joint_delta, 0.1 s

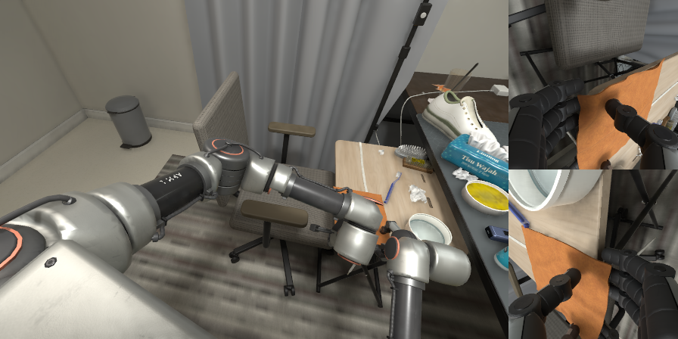R joints 10 -8 -12 102 2 -74 167, 624 -141 655, 59 26 -77, -70 -31 -64, 24, tips 0 -23 145, 23 18 147, 0 18 147, -23 18 147. L joints 68 7 -98 83 -152 80 96, 597 -17 655, 64 9 -76, 76 10 64, 24, tips 0 23 145, 23 -19 146, 0 -19 147, -23 -20 146. Torso joints 580. Base. Head 28 45. Camera 122 39 1313, 63 33 -71, 47 -88 0

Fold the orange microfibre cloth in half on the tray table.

R500502498505501496503492t500505500i500495500m500495500r500495500 L502499501506502507501492t500496500i500505500m500505500r500504500 B500500500 E499500
